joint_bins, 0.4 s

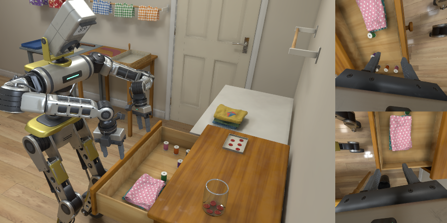R joints 112 39 -118 96 -72 68 -56, 483 -168 961, 5 13 -99, 96 26 8, 60. L joints 58 43 -62 119 -119 96 135, 420 145 907, 24 -8 -97, -90 35 -25, 57. Torso joints 401. Base. Camera 1090 -873 1644, -42 78 -46, 87 49 5

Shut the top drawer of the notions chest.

128 128 128 128 128 128 128 140 132 120 111 151 110 141 119 133 128 128 128 128
